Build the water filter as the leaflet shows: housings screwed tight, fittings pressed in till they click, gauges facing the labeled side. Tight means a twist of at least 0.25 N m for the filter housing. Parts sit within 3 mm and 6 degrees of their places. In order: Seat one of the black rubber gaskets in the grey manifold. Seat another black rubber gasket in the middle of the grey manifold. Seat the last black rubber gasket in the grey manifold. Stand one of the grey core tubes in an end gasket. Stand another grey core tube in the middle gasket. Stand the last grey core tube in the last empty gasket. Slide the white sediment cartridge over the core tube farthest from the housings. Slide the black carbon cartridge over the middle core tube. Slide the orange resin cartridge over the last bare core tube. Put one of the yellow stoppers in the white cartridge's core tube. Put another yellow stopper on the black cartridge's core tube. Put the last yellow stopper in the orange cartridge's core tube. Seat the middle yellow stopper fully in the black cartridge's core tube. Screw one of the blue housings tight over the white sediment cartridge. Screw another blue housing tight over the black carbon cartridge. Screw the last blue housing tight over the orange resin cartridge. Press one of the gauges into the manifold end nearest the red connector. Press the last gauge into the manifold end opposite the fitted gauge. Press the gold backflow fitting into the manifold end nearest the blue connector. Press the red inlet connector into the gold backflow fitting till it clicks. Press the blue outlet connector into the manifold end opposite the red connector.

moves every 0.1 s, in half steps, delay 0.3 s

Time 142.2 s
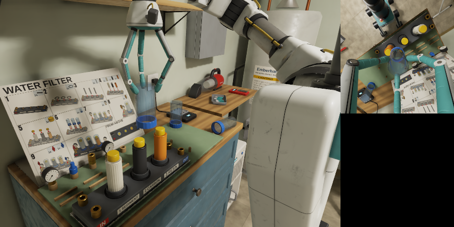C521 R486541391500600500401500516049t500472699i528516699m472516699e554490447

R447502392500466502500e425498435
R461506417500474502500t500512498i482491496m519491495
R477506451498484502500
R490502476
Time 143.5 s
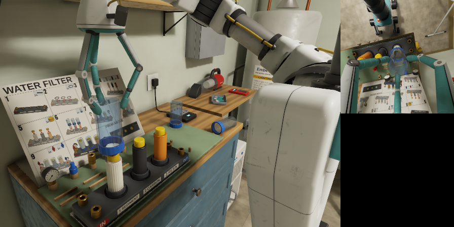C521 R471542362500600499401500483049t500472699i528517699m473517699e529488428

R500582498
R501584496e493536515
R501580496i481490495m518489495
R501568496
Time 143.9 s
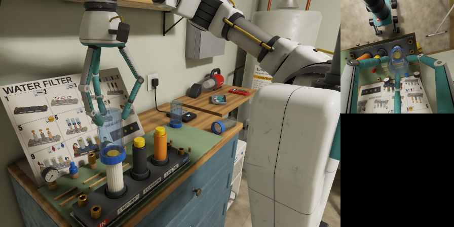C521 R471550362500600499401500483049t500472699i528517699m473517699e528492429

R501554496
R501540496
R501528496
R501520496m519491495
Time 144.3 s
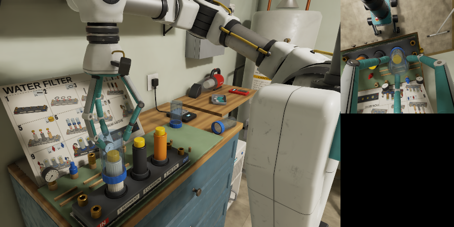C521 R471563362500600499401500483049t500472699i527517699m472516699e527497431

R500514498
hold
hold
hold
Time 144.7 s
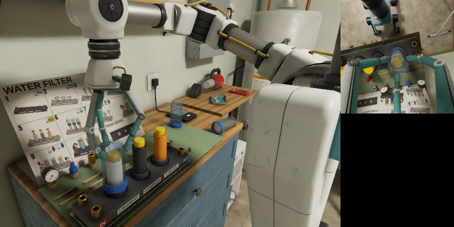C521 R472569362500600499401500483049t500472699i527517699m472516699e526501432

R499498494502524500500
R499498494502550500500
R499500494500588500500
R499500496500618500500e511468494
